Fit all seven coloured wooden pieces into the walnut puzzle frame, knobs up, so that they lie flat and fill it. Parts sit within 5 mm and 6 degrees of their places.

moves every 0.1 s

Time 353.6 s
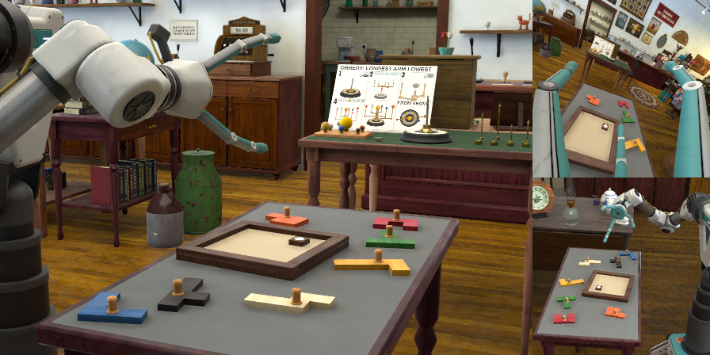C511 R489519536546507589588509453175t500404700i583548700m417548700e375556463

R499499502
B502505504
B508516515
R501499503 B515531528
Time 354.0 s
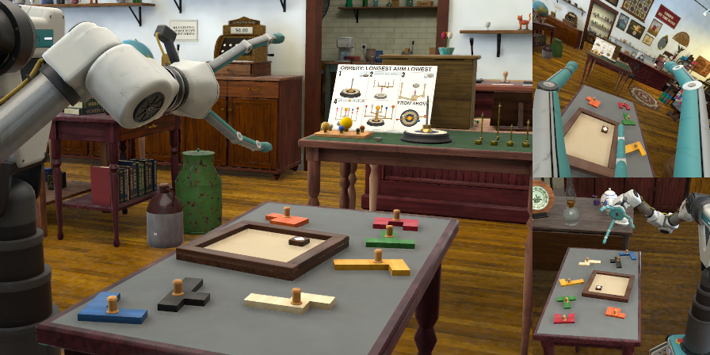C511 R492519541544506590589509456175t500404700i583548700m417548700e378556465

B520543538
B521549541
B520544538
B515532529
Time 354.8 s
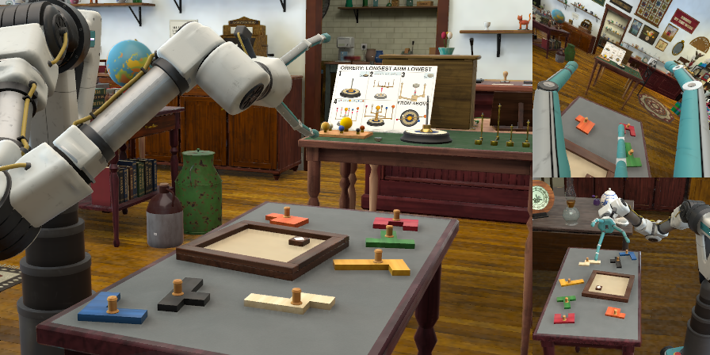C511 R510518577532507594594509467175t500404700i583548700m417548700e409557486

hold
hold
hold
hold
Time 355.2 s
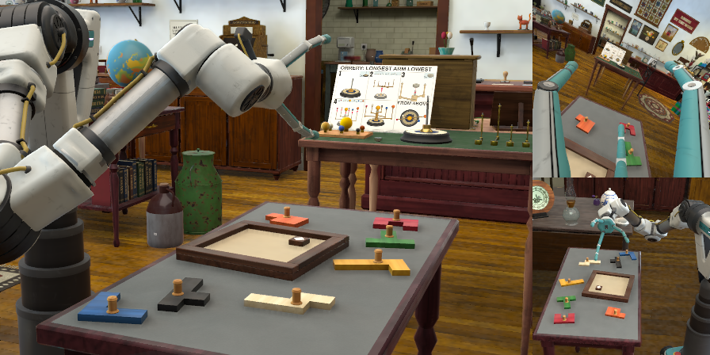C511 R511519576532507594594509467175t500404700i583548700m417548700e409556486

hold
hold
hold
R499499501
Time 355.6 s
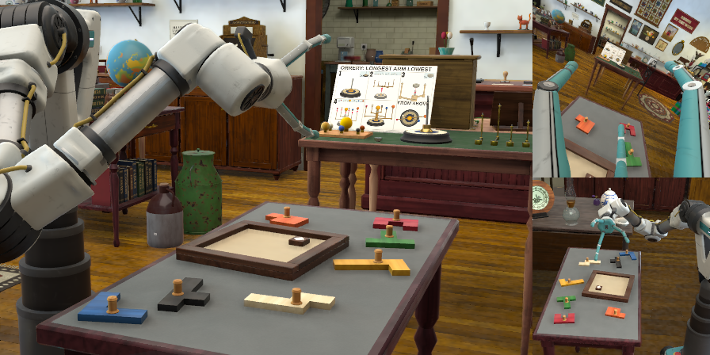C511 R511519576532507594594509467175t500404700i583548700m417548700e409556486

R499500503
R500502507498499501500
R501505512497498502500e510501502
R503508517495497504500e516501504
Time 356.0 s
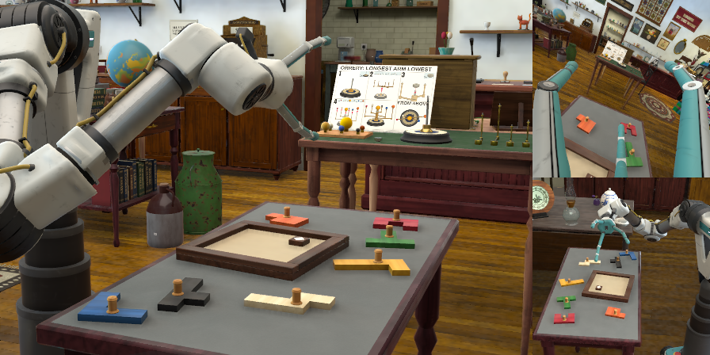C511 R511520578531508595594509468175t500404700i583548700m417548700e410556486

R504512522493496505500e522502506
R505516527491495506500e527500506
R506519531489495507500e532498506
R507522534486495508500e537495507
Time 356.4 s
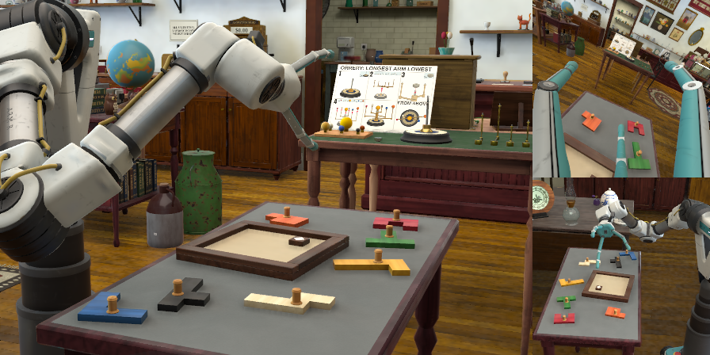C511 R512526586525519595595513472175t500404700i583548700m417548700e418556488

R508523536484495509500e541492507
R508525537481496509500e545489508
R509526537478497508500e547485509
R510527534476498507500e549481509
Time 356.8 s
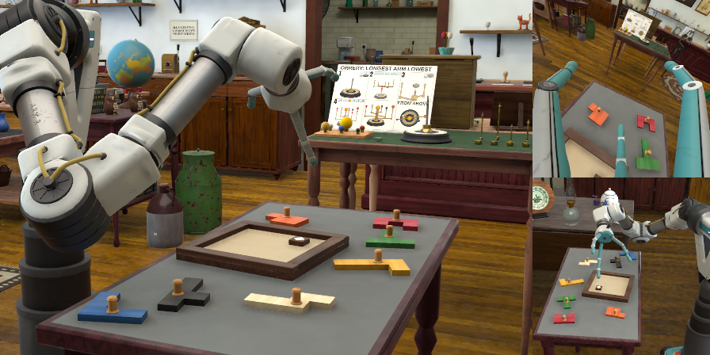C511 R514535597518540590595516474175t500404700i583548700m417548700e431554491

R511526531474500506500e549476510
R513526527473502505500e549472510
R515524521471505503500e548467510
R517521515471507501500e546464510
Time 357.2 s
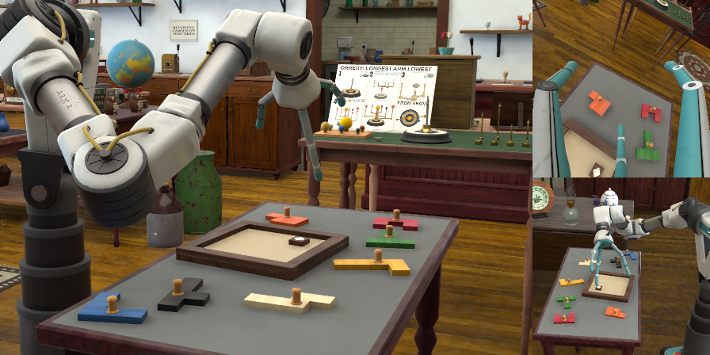C511 R518545604517565575594513468175t500404700i583548700m417548700e447546495

R518517509471509499500e543461509
R520512503471510497500e540459509
R521507498472512495500e536457509
R522503493474513493500e531457509
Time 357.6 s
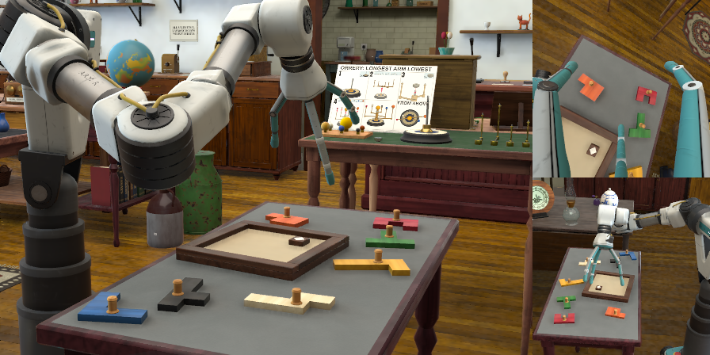C511 R525551603525583550590498457175t500404700i583548700m417548700e461534499

R522499489476513491500e526459508
R521495487478513490500e522461507
R520492486481512490500e519464506
R518490487484511491500e515468505
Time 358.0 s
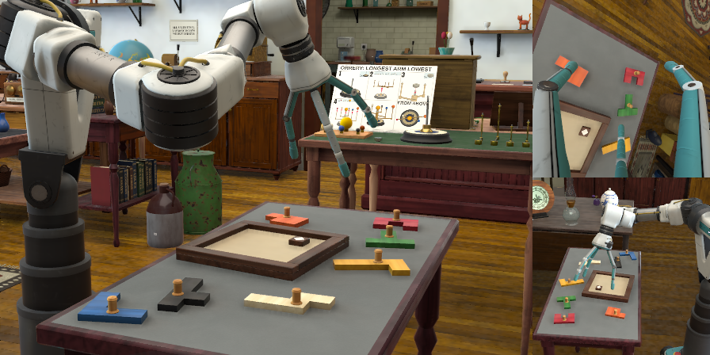C511 R533550597539588526582479447175t500404700i583548700m417548700e469522502

R515490488486510491500e511473503
R512490490489508493500e508478503
R508492492492506494500e505484502
Re502490500
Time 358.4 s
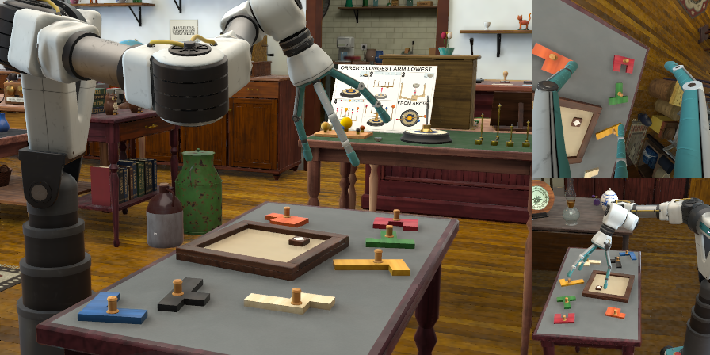C511 R538548593547587513576467444175t500404700i583548700m417548700e472514503

R502497498
hold
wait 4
R498498502
hold
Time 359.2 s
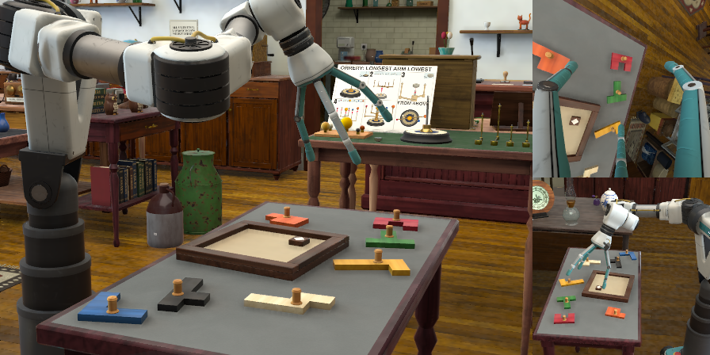C511 R538547592549587511575465443175t500404700i583548700m417548700e473512503

hold
R499498502
R499498502
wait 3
R500501502499499499500t500506500i495497500m505497500
R502503503498497498500t500512500i490494500m510494500
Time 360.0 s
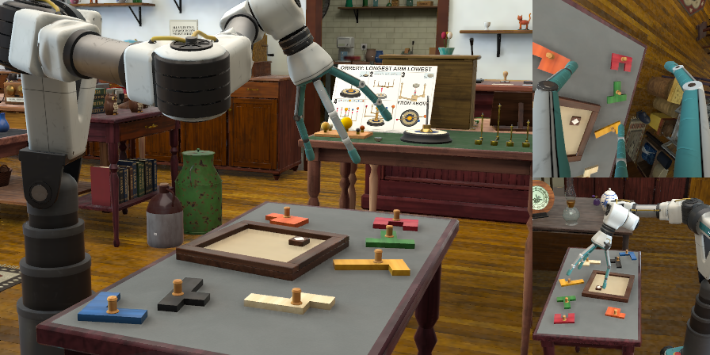C511 R538547593549587511575465444175t500404700i583548700m417548700e473512504

R506507506496493496500t500512500i490494500m510494500
R509510507495489493500t500511500i491495500m509495500
R512513509493486491500t500511500i490495500m510495500
R514516510492484489500t500511500i490495500m510495500
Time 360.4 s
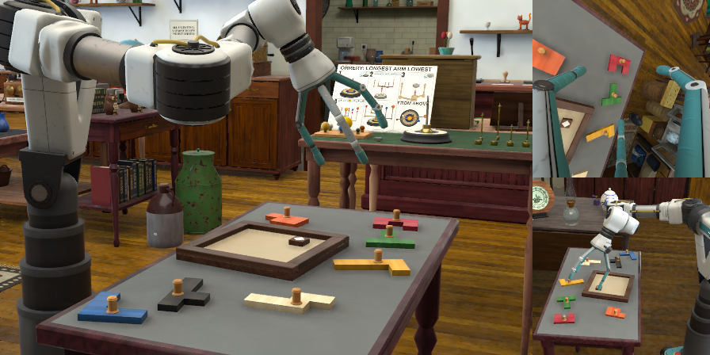C511 R541550595553584512577458452144t500422700i568539700m432539700e473514504

R516518511491483488500t500511500i491495500m509494500
R517519513490483487500t500511500i491494500m509494500
R517520513489482487500t500511500i491494500m510494500
R517520513489482488500t500511500i490494500m510495500
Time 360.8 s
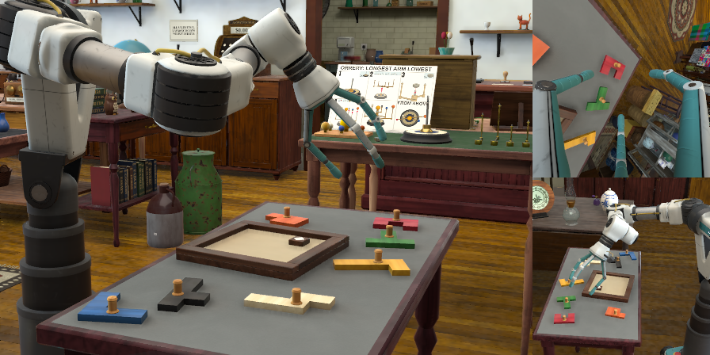C511 R546555597560579514578446469119t500435700i558533700m442533700e472518505

R518519513488483491500t500511500i490494500m510495500
R519519512487483495500t500511500i490494500m510494500
R520518513485483503500t500511500i490494500m510494500e514489514
R522517513484483510500t500512500i490494500m510494500e521479522
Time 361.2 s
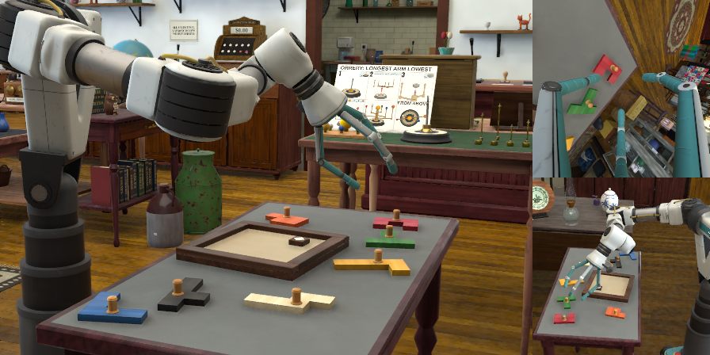C511 R553562602563576515577437494086t500451700i543525700m457525700e474519507

R524515513483482518500t500512500i490494500m510494500
R524515514483481523500t500512500i489494500m510494500
R524515514483481528500t500512500i489494500m511494500
R524515515485480530500t500513500i489494500m511494500
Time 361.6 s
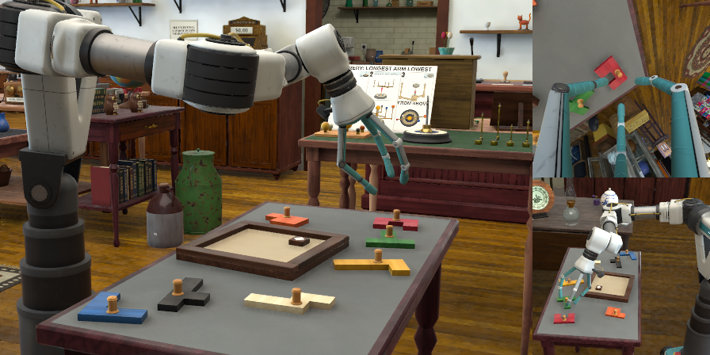C511 R559568605543590510587456520056t500467700i530517700m470518700e483510519

R523514514487481530500t500513500i489494500m511494500
R520514513490482528500t500506500i489494500m511494500
R515513511492486524500t500506500i495497500m505497500
R511513508494490520500t500502500
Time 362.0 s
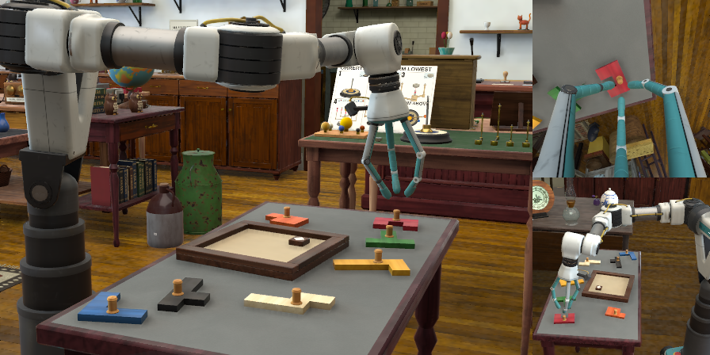C511 R564574608513599503590487541029t500479700i518510700m482511700e491505540

R506509505496494513500t500510498i491495497m509495497
R502507503498497508500t500501500i498499500m502499500
R500503501t500499500
hold
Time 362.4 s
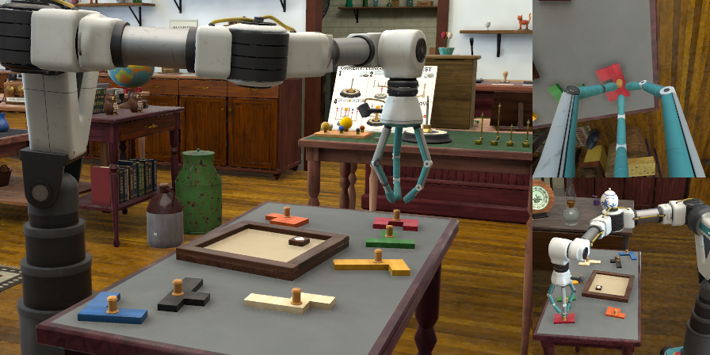C511 R565577609500600500589500546021t500483699i515508699m485509699e493505551

hold
hold
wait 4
R498505500
R497511499
